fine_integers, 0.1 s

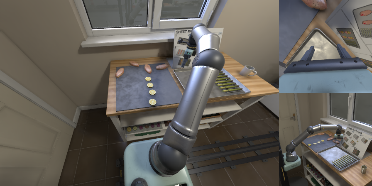R 605 -315 94, 0 0 -100, 75 -67 0, 78. Base. Head -8 51. Camera 8 139 518, 63 -9 -77, -15 -99 0
60467,-31534,9371,-28654,-12852,77,7819,0,0,0,-1465,8846

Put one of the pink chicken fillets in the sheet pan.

61015,-30443,9353,-29595,-10489,77,7819,-1,-23,0,-1456,8846
